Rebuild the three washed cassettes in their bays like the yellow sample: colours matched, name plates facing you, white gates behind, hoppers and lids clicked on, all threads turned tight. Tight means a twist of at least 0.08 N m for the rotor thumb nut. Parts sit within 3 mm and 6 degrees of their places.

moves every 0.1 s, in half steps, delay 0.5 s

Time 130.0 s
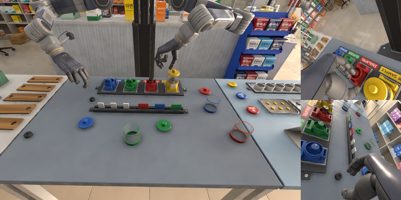C540 R425592384500600501592500462039t515520625i524574626m506574625r490540566l479539560e366531457 L524574402500600500594500465028t516475624i524432625m506431625r490459562l478460556e607531442

L586482484500434498500e512480576
L586482482500434500500r500501501e506482568
L588484482500434500500e502480558
L586486484500434500500e500478552
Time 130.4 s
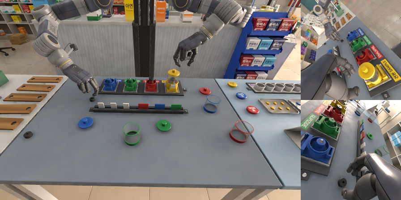C540 R430600382500600500596500473039t515520625i524574626m506574625r490540566l479539560e369536453 L544568398499600500599501517029t515475625i523431626m506431625r490459565l479461559e615529464

L584486484500436500500e500476546
L572486488500446498500
L552490492500460498500
L530494494500474500500
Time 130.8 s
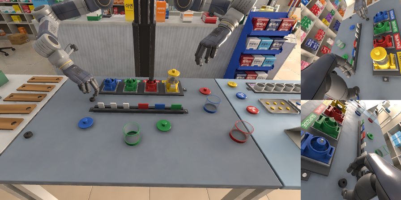C540 R430600382500600500596500473039t515520625i524574626m506574625r490540566l479539560e369536453 L564564394499600500577500563029t515475625i523431626m506431625r490460566l479461560e617525480

L512498498
hold
hold
hold
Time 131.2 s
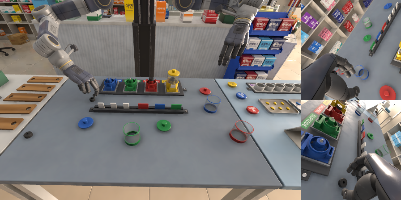C540 R430600382500600500596500473039t515520625i524574626m506574625r490540566l479539560e369536453 L581561391500600500542500591029t515475625i523431626m506431625r490460566l479461560e617520487

hold
hold
R500500502 L496500502
hold
L498498502
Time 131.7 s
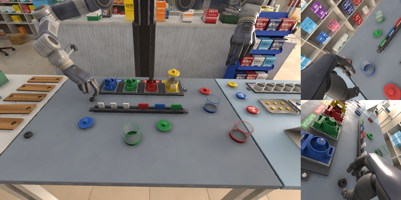C540 R430600382500600500596500473039t515520625i524574626m506574625r490540566l479539560e369536453 L584561390500600500535500594029t515475625i523431626m506431625r490460566l479461560e617520488

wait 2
R500510500
R500520500498500502500
R500528500
R500530502t500504500i500496500m500496500
R500524502t501507499m500498500e504508496
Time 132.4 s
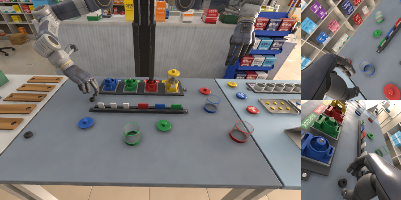C540 R430600382500600500596500473039t515520625i524574626m506574625r490540566l479539560e369536453 L583561390500600500535500594029t515475625i523431626m506431625r490460566l479461560e617520487

R500514502t500503500m500497500
R500506502t500507499i499497499m500497499
Rt500499500i500499500m500498500
hold
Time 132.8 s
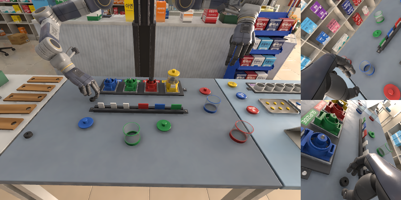C540 R430605382499600500596500473039t515520625i524574626m506574625r490540566l479539560e370539453 L583561390500600500535500594029t515475625i523431626m506431625r490460566l479461560e617520487

Rt500502500i500497500m500497500
Ri500495500m500495500
Rt500504500i500495500
Rt500503500i500495500m500496500
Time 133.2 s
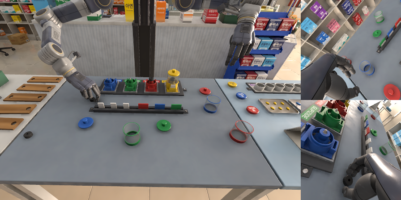C540 R430608382499600500596500473028t515527624i524569625m506570625r490540566l479539560e370539452 L583561390500600500535500594029t515475625i523431626m506431625r490460566l479461560e617520487

Rt500503500m500496500
Rt500503499m500498499
Rt501512497i499495498m500496498r500500498l500501498
Rt502519494i498491497m499493497r500500497l501500497
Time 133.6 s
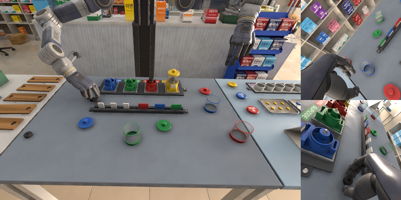C540 R430608382499600500596500473021t515529624i524565625m506565625r490540566l479539560e370539452 L583561390500600500535500594029t515475625i523431626m506431625r490460566l479461560e617520487

Rt502519494m499492497l501501497
Rt502519494i498489497m500490497r500500497l501501497
Rt501519494r500500497
Rl500500498
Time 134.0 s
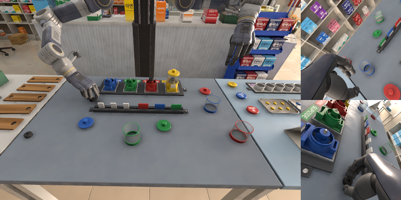C540 R430608382499600500596500473019t515530624i524563625m506564625r490540565l478539559e370539452 L583561390500600500535500594029t515475625i523431626m506431625r490460566l479461560e617520487

Rr500500497l500500498
R500496502500498500500
R504480508500490498500t501517495i499491497m499492497r500501497l500501498
R508462514502480498500t501516495l500501498
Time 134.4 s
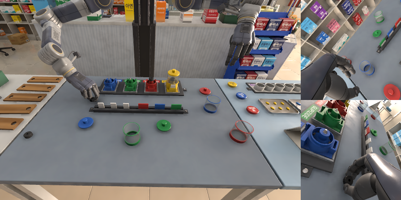C540 R430608382499600500596500473017t516531624i523563625m506563625r490541561l479540555e370539452 L583561390500600500535500594029t515475625i523431626m506431625r490460566l479461560e617520487

R516454526500460500500i499492497m499493497
R524454536500442500500t501515495m500493497r499501499l500501499e506474464
R526456540500434500500r499501499e510472456
R528460542500432500500t501516495e512476458
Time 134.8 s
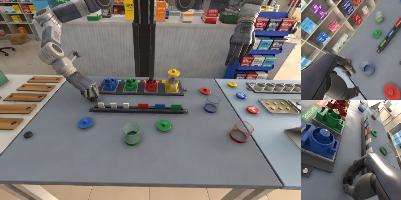C540 R431606382500600500597500476017t515531624i524562625m506563625r490541558l479540553e370539452 L583561390500600500535500594029t515475625i523431626m506431625r490460566l479461560e617520487

R528464542502432500500t501518494i498491497m500492496r500501499e516480456
R528466542502432500500t502519494m500491496e520478452
R528470542500434500500i498490497e524482452
R528476542500434500500e526486454
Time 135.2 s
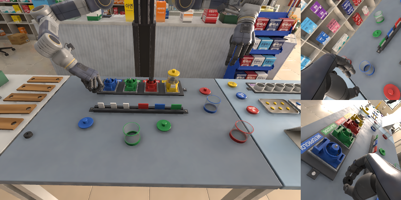C540 R435596389500600500599500516017t515531624i524562625m506563625r490542557l478542551e371534446 L583561390500600500535500594029t515475625i523431626m506431625r490460566l479461560e617520487

R526484542500434500500e530484452
R524492540502438500500e530488456
R516508528502456500500
R510520516500476500500
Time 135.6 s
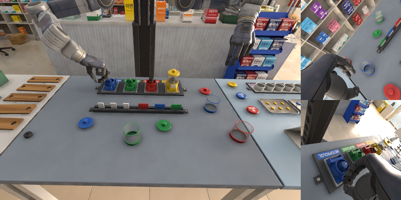C540 R442589398500600500577500563017t515531624i523562625m506563625r490543556l478542551e375529436 L583561390500600500535500594029t515475625i523431626m506431625r490460566l479461560e617520487

R504516508500490500500
R500506504
hold
hold
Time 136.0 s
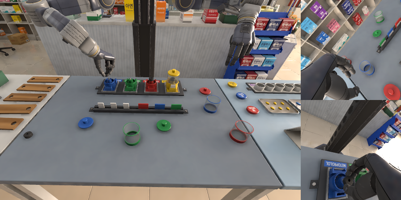C540 R447588406500600500543500590017t515531624i523562625m506563625r490543556l478542551e381527428 L584561390500600500535500594029t515475625i523431626m506431625r490460566l479461560e617520487

hold
R498502500
R498506500
R500508502
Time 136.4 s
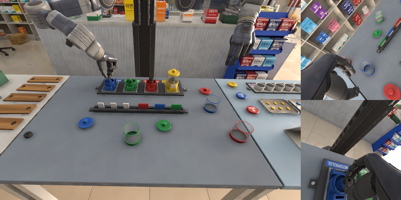C540 R448590407500600500538500592017t515531624i523562625m506563625r490543556l478542551e382529427 L583561390500600500535500594029t515475625i523431626m506431625r490460566l479461560e617520487

R500508502
R498506502
R498504502
R498504502
hold
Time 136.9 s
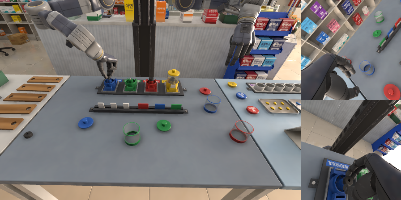C540 R448591407500600500539500592017t515531624i523562625m506563625r490543556l478542551e382529427 L583561390500600500535500594029t515475625i523431626m506431625r490460566l479461560e617520487

hold
R498504502500532500500t500514496i499493498m500494498e482502522
R498504502500566500500t500505498i500498499m500498499
R496504502500588500500t500501500i500499500m500499500
